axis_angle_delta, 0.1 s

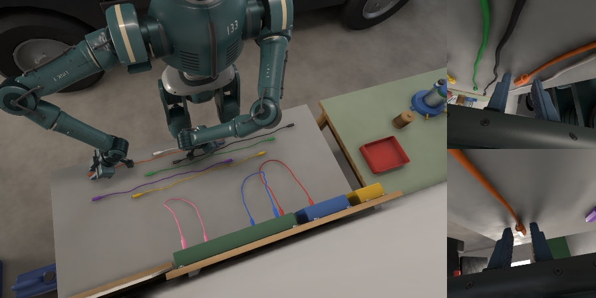R 225 -509 816, 0 -70 -71, 100 0 0, 26. L 223 13 816, -18 69 -70, -97 -25 0, 32. Base. Camera 639 -159 1760, -36 17 -92, 31 95 5

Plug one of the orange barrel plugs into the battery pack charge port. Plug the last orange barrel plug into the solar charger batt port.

right position: 0.0 0.0 -0.1; rotation: 0.84 -0.54 0.05 0.1; gripper: 0.0
left position: -0.1 0.2 -0.2; rotation: 0.53 0.80 -0.27 0.1; gripper: 0.0
base: 0.0 0.0 0.0
